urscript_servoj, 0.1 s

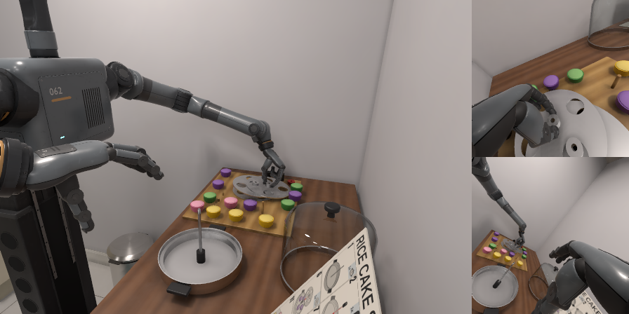R joints -7 46 35 130 109 -80 -34, 436 -290 332, 25 44 -86, 44 75 50, 96, tips 17 -13 122, 29 106 123, 6 107 125, -18 107 121. L joints 31 66 -41 77 89 -50 6, 601 408 48, -22 -29 -93, -97 9 21, 7, tips 15 -30 123, 25 -64 125, 6 -44 69, -13 -40 60. Torso joints 761. Base. Camera 705 -626 544, -22 91 -35, 97 24 1
servoj([-0.1280, 0.8054, 0.6191, 2.2718, 1.9077, -1.3961, -0.5932]) # right
rq_move(0) # right
set_thumb([0.017, -0.013, 0.122]) # right
set_index([0.029, 0.106, 0.123]) # right
set_middle([0.006, 0.107, 0.125]) # right
set_ring([-0.018, 0.107, 0.121]) # right
servoj([0.5438, 1.1503, -0.7242, 1.3361, 1.5556, -0.8674, 0.1107]) # left
rq_move(236) # left
set_thumb([0.015, -0.030, 0.123]) # left
set_index([0.025, -0.064, 0.125]) # left
set_middle([0.006, -0.044, 0.069]) # left
set_ring([-0.013, -0.040, 0.060]) # left
set_torso([0.761])
set_base([0.000, 0.000, 0.0000])

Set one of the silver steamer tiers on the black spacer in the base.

servoj([-0.1294, 0.8046, 0.6211, 2.2726, 1.9087, -1.3969, -0.5939]) # right
servoj([0.5385, 1.1703, -0.7161, 1.3622, 1.5592, -0.8751, 0.1228]) # left
rq_move(255) # left
set_thumb([0.019, -0.047, 0.118]) # left
set_index([0.024, -0.045, 0.118]) # left
set_middle([0.006, -0.044, 0.066]) # left
set_ring([-0.013, -0.041, 0.057]) # left
set_base([0.000, 0.000, 0.0001])
